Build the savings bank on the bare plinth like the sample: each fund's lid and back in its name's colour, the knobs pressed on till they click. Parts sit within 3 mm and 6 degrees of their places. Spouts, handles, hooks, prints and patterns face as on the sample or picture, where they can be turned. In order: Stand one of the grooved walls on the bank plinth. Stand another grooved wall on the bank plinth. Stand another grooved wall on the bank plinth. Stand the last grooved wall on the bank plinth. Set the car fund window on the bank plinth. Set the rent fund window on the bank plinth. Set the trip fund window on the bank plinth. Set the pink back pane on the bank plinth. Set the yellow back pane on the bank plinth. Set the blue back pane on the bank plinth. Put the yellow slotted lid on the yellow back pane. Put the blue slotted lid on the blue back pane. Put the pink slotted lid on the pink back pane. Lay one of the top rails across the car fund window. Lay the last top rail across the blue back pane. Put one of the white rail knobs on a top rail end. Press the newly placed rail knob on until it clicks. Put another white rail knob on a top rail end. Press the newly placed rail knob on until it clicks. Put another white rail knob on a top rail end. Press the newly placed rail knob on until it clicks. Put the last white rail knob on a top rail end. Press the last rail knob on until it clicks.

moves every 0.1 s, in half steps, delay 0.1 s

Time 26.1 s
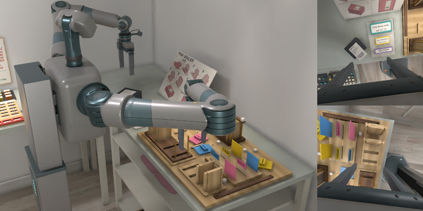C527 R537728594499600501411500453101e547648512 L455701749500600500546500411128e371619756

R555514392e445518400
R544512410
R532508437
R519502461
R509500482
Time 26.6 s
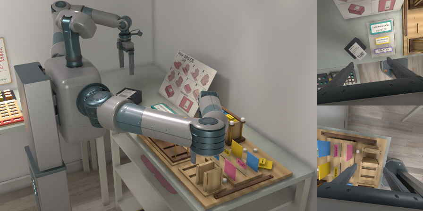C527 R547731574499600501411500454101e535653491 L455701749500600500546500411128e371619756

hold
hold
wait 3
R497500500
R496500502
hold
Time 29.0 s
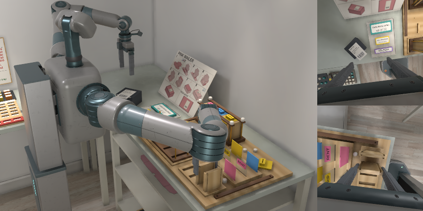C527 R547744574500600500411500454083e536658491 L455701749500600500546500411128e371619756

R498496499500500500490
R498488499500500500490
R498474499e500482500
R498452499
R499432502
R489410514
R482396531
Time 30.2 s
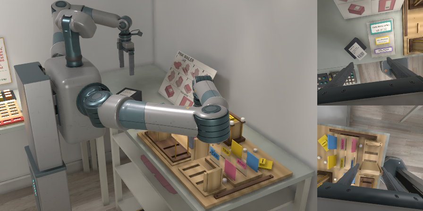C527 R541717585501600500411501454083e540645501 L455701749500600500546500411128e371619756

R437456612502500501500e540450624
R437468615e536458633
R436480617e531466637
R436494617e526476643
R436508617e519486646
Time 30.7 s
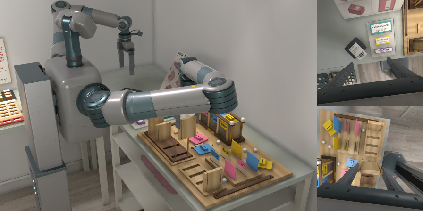C527 R529708609500600499411500454083e549635527 L455701749500600500546500411128e371619756

R437528612e514500642
R442546606e510516634
R453572584e508536613
R465590561e508556590
R479602532e509566559
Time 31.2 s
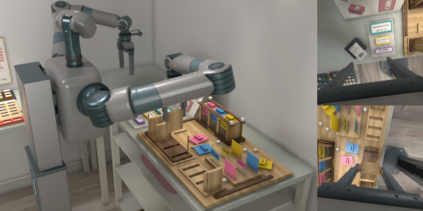C527 R516715633500600499411500454083e552634558 L454701749500600500546500411128e371619756

R490598513e510566530
R497580500e509554512
R498554499
R498528499
hold
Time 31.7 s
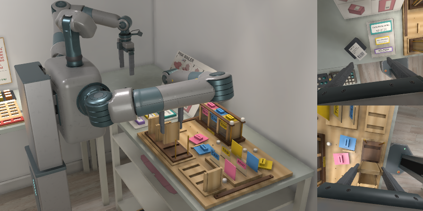C527 R514734638500600500411500454083e554646566 L455701749500600500546500411128e371619756

hold
hold
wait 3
R501498496
hold
hold
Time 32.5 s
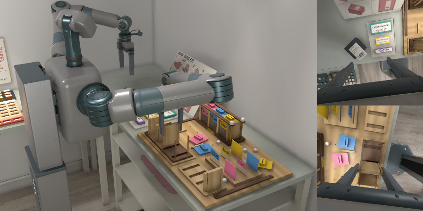C527 R514735638500600500411500454083e554647566 L455701749500600500546500411128e371619756

R499498494
hold
hold
hold
R498506499
R498512499
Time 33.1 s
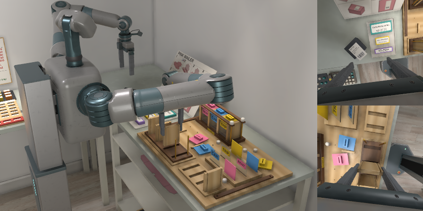C527 R514735637500600500411500454083e554647565 L455701749500600500546500411128e371619756

R498520499
R500522497
R500520497
R500518497
R498516499
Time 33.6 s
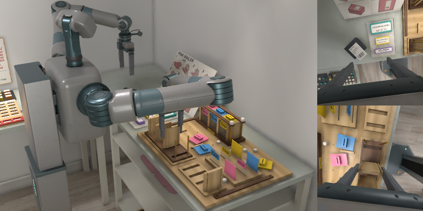C527 R514739638500600500411500454083e554650566 L455701749500600500546500411128e371619756

R500514497
R500510497
hold
hold
hold
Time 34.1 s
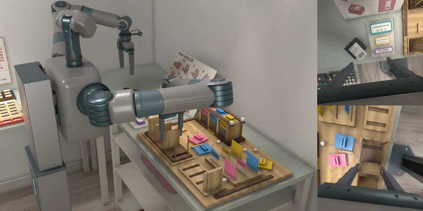C527 R514742638500600500411500454083e554652566 L455701749500600500546500411128e371619756

R500500497500500500515
hold
hold
hold
R497492498
R497482498
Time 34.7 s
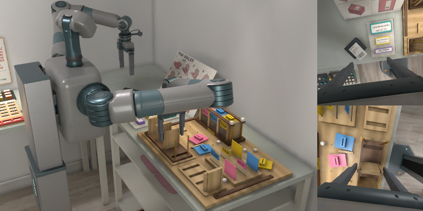C527 R514742638500600500411500454098e554652566 L455701749500600500546500411128e371619756

R498462499
R500442497500500500503
R501432496e495454494
R500438493e494454491
R508452479
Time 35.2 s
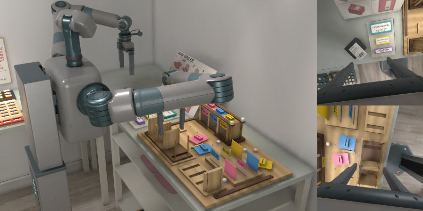C527 R514733637500600500411500454101e554647565 L455701749500600500546500411128e371619756

R520468460
R535480432
R547490406
R556496390
R560502382e489508360
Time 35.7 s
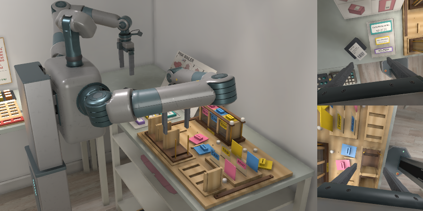C527 R520727626500600500411500454101e554643552 L455701749500600500546500411128e371619756

R561504381
R561506381
R559508380
R561508381e458518365
R561508381e452520370
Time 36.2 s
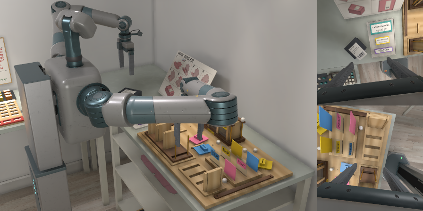C527 R533729601500600500411500454101e550646521 L455701749500600500546500411128e371619756

R561508381e446518378
R561508381e442522387
R561508381e436520391
R557506386
R553504398
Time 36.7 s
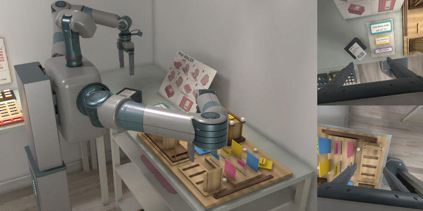C527 R546731576500600500411500454101e537650494 L455701749500600500546500411128e371619756

R542502416
R530500440
R517500463
hold
R502498494
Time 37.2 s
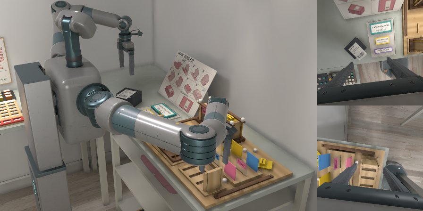C527 R554731561500600500411500454101e527654481 L455701749500600500546500411128e371619756

hold
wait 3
R496498502
hold
hold
hold
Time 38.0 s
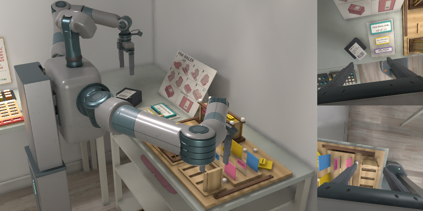C527 R554731561500600500411500454101e527654481 L455701749500600500546500411128e371619756

hold
R498512499
R498528499
R498550499
R498562499
R498560499
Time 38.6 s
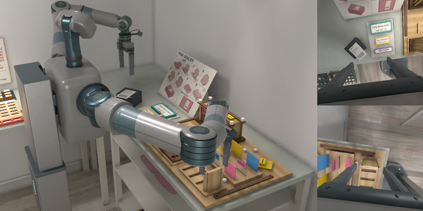C527 R554735561500600500411500454101e528655481 L455701749500600500546500411128e371619756

R498546499
R498526499
R498510499
hold
R498498499500500500460
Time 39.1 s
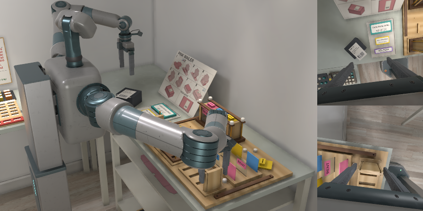C527 R554744561500600500411500454101e529658482 L455701749500600500546500411128e371619756

R498498499500500500460e504492505
R498498499500500500460
R498498499501500498490
R498496499500500500490
R498486499500500500490
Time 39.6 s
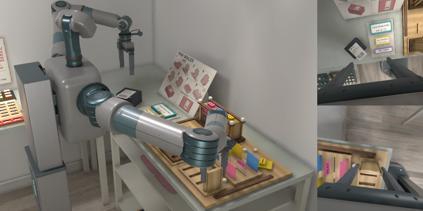C527 R554744561500600500411500454083e529657482 L455701749500600500546500411128e371619756

R499472502
R499454502
R496438505
R485424521
R474416545
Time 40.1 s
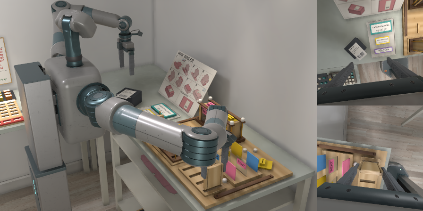C527 R554738562500600500411500454083e528656482 L455701749500600500546500411128e371619756

R459416572e540460554
R451422590e549450571
R444430603e556448589
R440436608e556448599
R438442611e555450608
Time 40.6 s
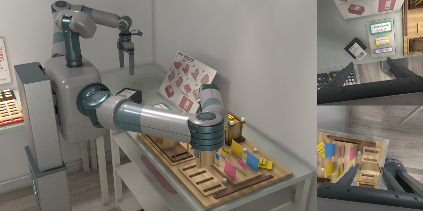C527 R546722576500600500411500454083e536647492 L455701749500600500546500411128e371619756

R437450612e550448617
R436454614e545446625
R434458616
R436464614
R439470609
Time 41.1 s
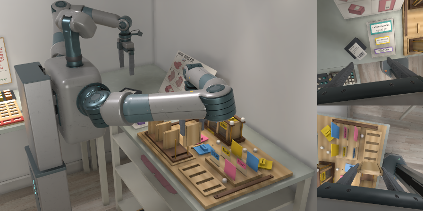C527 R533711600500600499411500454083e546636517 L455701749500600500546500411128e371619756

R449484592
R461498570e511484586
R476518539
R488540516
R496570502
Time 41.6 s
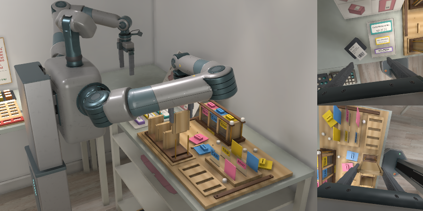C527 R523709619500600499411500454083e550630540 L455701749500600500546500411128e371619756

R500596497
R500610497e518566513
R498606499e514564518
R497582498e510550513
R497556498e507536508
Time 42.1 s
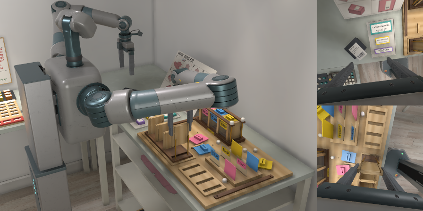C527 R523728620500600499411499454083e553641543 L455701749500600500546500411128e371619756

R498528496
hold
hold
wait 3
R500500497
R501500496
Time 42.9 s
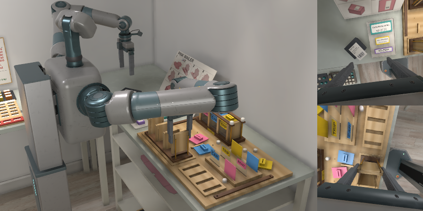C527 R523735620500600500411500454083e554646544 L455701749500600500546500411128e371619756

hold
hold
R500498497
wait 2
R500506497
R500514497
R498522499
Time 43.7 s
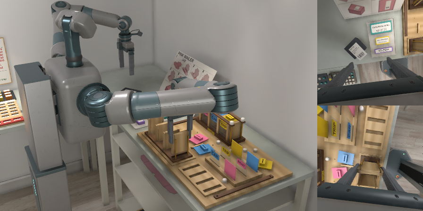C527 R523735620500600500411500454083e554646544 L455701749500600500546500411128e371619756

R498522499
R498520499
R500518497
R500516497
R500514497
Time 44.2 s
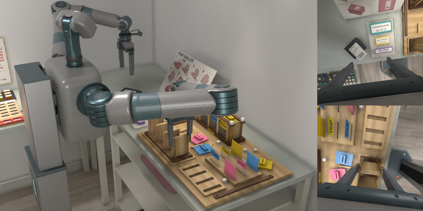C527 R523740620500600500411500454083e554650544 L455701749500600500546500411128e371619756

R498510499
hold
hold
hold
R498498496
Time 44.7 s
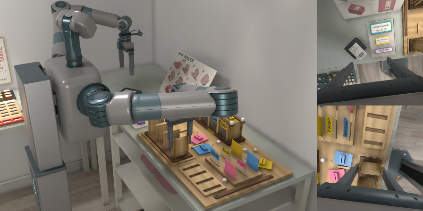C527 R523742620500600500411500454083e555651545 L455701749500600500546500411128e371619756

hold
R500498497500500500515
R500498497
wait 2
R500494497
R500482497
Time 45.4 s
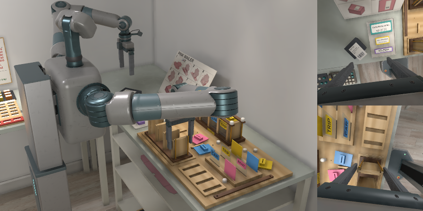C527 R523742620500600500411500454098e555651545 L455701749500600500546500411128e371619756

R500462497
R498436499
R502418497e492448487
R509414492e490444480
R528430486
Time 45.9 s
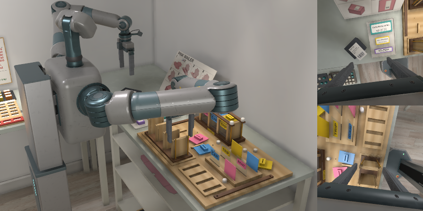C527 R524730620500600500411500454098e553643542 L455701749500600500546500411128e371619756

R552454474
R577482463500500500460
R598508455500500500460
R610528449500500500460
R614540447500500500460e492532437
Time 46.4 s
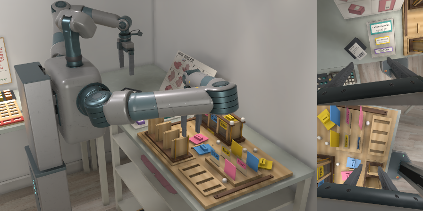C527 R537725614500600500411500454050e552642533 L455701749500600500546500411128e371619756

R610542449e492532450
R599540454e493524462
R579534464
R556522474
R535512483
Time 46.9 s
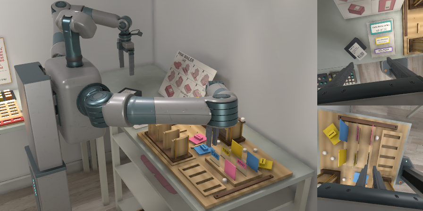C527 R558734604499600500411499453020e550648522 L455701749500600500546500411128e371619756

hold
hold
hold
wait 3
R497498500
hold
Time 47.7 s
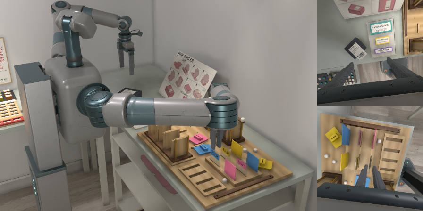C527 R561735603500600500411500454020e550649521 L455701749500600500546500411128e371619756

hold
hold
hold
R498510499
R498522499501500498500
R498542499
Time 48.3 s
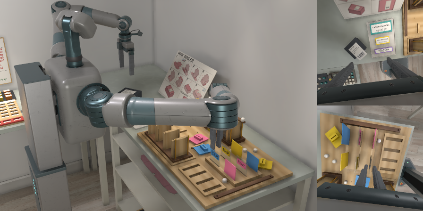C527 R561736603500600500411500454020e550649521 L455701749500600500546500411128e371619756

R498554499
R498552499
R500540497
R498522499
hold
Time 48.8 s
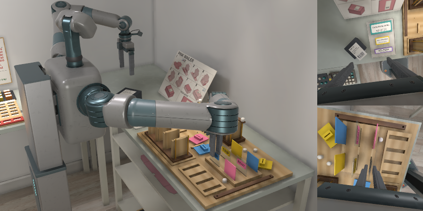C527 R561746604500600500411500454020e551654522 L455701749500600500546500411128e371619756

hold
R497498498500500500480
hold
R500498497
hold
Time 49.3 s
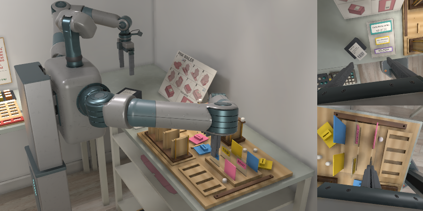C527 R561746604500600500411500454002e551655522 L455701749500600500546500411128e371619756

R500496497
R498486499
R498474499
R498454499
R497434500e497466498
R489410504e496454502
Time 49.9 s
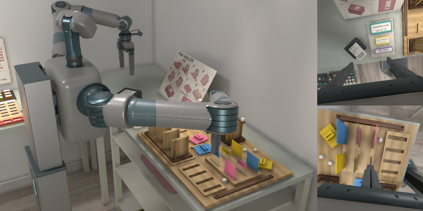C527 R561742603500600500411500454002e550653521 L455701749500600500546500411128e371619756

R478394513e496442509
R454392528497500500500
R433400540496500499500
R416416553
R406430560496500499500
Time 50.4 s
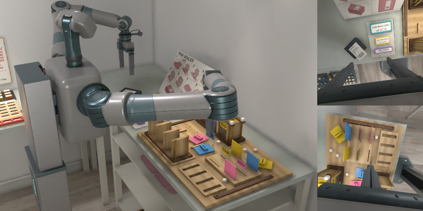C527 R553721609501600499411500454002e550642524 L455701749500600500546500411128e371619756

R398444564496500499500e506450589
R396452567494500498500e504448600
R392464569e499450609
R391472571496500499500
R388480571496500499500
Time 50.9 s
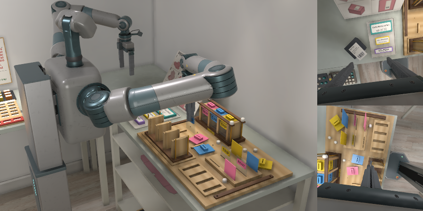C527 R532710623503600495411500454002e551631542 L455701749500600500546500411128e371619756

R389486570496500499500
R389496570496500499500
R393504568496500499500
R406516557e473488617
R424524546498500499500e477498595
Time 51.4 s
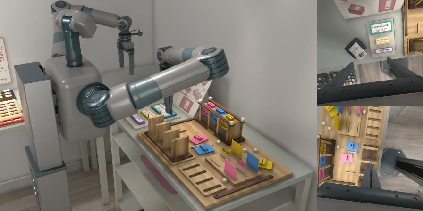C527 R509709639504600491411499454002e548624569 L455701749500600500546500411128e371619756

R453528527
R476528512500500500500
R494520501
hold
hold
